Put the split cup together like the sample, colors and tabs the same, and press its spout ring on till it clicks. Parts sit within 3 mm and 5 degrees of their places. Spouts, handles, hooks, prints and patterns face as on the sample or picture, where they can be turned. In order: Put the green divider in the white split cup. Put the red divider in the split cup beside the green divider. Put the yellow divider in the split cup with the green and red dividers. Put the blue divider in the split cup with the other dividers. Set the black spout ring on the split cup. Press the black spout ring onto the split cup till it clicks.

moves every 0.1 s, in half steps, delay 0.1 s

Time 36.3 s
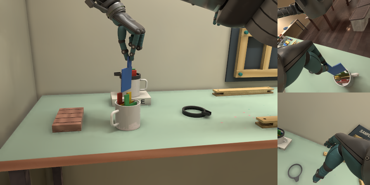C516 R575494466488599502500498600096t515488623i521606624m504606625r487607622e672458438 L496524434501600501411500546000t515464625i517448626m506455563r490457557e481464362

L524504498500528500500
L511502497
hold
L500500500500500500500
hold
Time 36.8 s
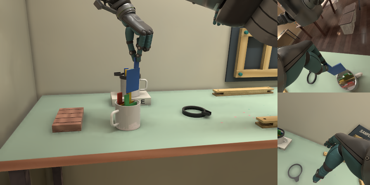C516 R575494466488599502500498600096t515488623i521606624m504606625r487607622e672458438 L500524434501600500420501560000t515464625i517448626m506455563r490457557e483463365

L500504500
L499518499497500497500
L499532499494502497500
L497542500494502497500
L499542501
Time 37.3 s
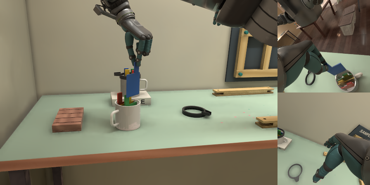C516 R575494466488599502500498600096t515488623i521606624m504606625r487607622e672458438 L500529433502600498421503561000t515464624i517448626m506455563r490457557e483464367

L499538499
L500530500
L500530500
L499536501
L500552500
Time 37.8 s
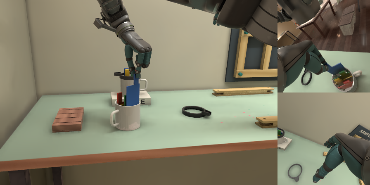C516 R575494466488599502500498600096t515488623i521606624m504606625r487607622e672458438 L500539433503600497421504561000t515464624i517448626m506455563r490457557e483467369

L500564500
L500562500
L499550501
L499534501
L500522500
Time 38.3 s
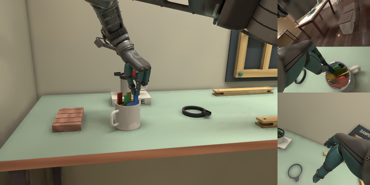C516 R575494466488599502500498600096t515488623i521606624m504606625r487607622e672458438 L500553433503600497421504561000t515464624i517448626m506455563r490457557e483471372

L500510500
L500504500
hold
hold
Lt501494499i500502500
Lt500500501i500499500
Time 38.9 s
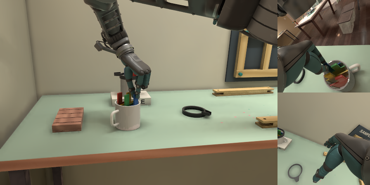C516 R575494466488599502500498600096t515488623i521606624m504606625r487607622e672458438 L500555433503600497421504561000t515464624i517448626m506455563r490457557e483472373

Lt500502500i500498501
Lt500505499i500497500
Lt500507499i499490500m500500502r500501502
Li499492500r500501505
Lt499500500i499495499m500503505r500501505
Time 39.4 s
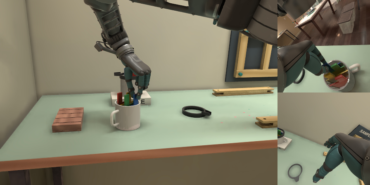C516 R575494466488599502500498600096t515488623i521606624m504606625r487607622e672458438 L500556433503600497421504561004t515468624i516443626m506455564r490457557e483472373

Lt500497500m500501504r500501505
Lm500502505r500501504
Lm500501504r500501504
L500492500
L500478500m500500502
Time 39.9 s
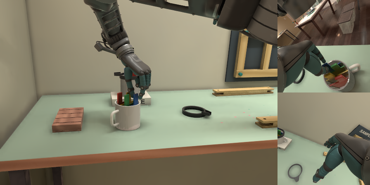C516 R575494466488599502500498600096t515488623i521606624m504606625r487607622e672458438 L500556433503600497421504561005t515468624i515438625m506458571r490459565e483472373

L500462500i500501500m500499502
L500446500
L500442500
L500450500m500499501
L500468500
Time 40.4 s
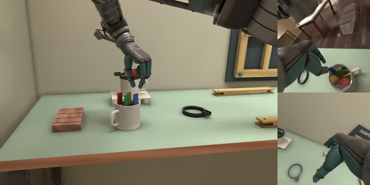C516 R575494466488599502500498600096t515488623i521606624m504606625r487607622e672458438 L500545433503600497421504561005t515468624i516439625m506457573r490459566e482469370

L501486499
hold
L500500500
hold
B500498496
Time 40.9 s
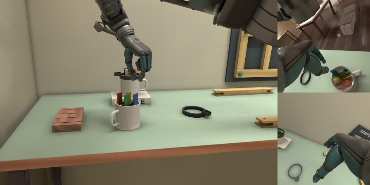C516 R575494466488599502500498600096t515488623i521606624m504606625r487607622e672458438 L500540433503600497421504561005t515468624i516439625m506456574r490459566e482468369

B500491484
B500481466
B500472450
B501466440
B503463434
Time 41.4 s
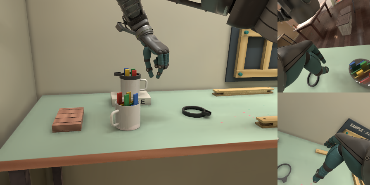C516 R598494472488599503511498599096t515488623i521606624m504606625r487607622e687458434 L519540448503600497428504570005t515468624i516439625m506456574r490459566e492468382

B505464434
B506467439
B506473450
B505482465
B503492483
